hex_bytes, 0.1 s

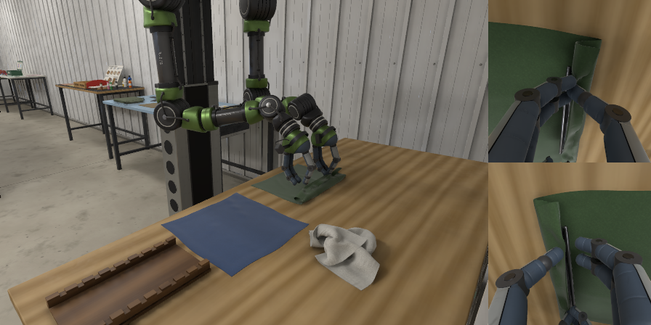R 170 372 874, 15 98 -14, -71 21 67, 14, tips 0 -16 145, 12 15 147, -12 15 146. L 280 382 975, 15 98 -14, 71 -21 -67, 0, tips 0 5 146, 12 -1 147, -12 -3 148. Base. Camera 1279, 0 34 94, 100 1 0

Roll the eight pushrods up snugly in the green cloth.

8008237D3800800800E2B800800800800800800800800800800800800800800800FFF800800800800800800800800800800800800
